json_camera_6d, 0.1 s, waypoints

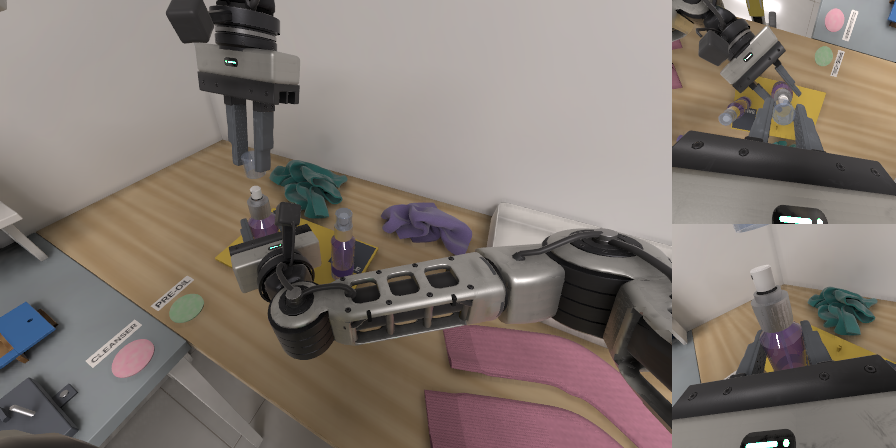R -121 -2 432, -42 -49 76, 91 -28 32, 43. L -111 -86 345, -12 87 48, -88 -32 35, 27. Base. Head 15 42. Camera 1290, 0 -74 -67
{"right": {"position": [-0.121, -0.002, 0.432], "rotation": [-0.060, -0.826, -0.561, 0.905, -0.282, 0.318], "gripper": 0.043}, "left": {"position": [-0.111, -0.086, 0.345], "rotation": [-0.458, 0.384, -0.802, -0.881, -0.317, 0.352], "gripper": 0.027}, "base": [0.000, 0.000, 0.000], "head": [0.256, 0.733]}

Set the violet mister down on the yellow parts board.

{"right": {"position": [-0.121, -0.002, 0.432], "rotation": [-0.063, -0.827, -0.558, 0.902, -0.287, 0.323], "gripper": 0.033}, "left": {"position": [-0.114, -0.069, 0.354], "rotation": [-0.470, 0.371, -0.801, -0.873, -0.328, 0.360], "gripper": 0.021}, "base": [0.000, 0.000, 0.000], "head": [0.255, 0.731]}
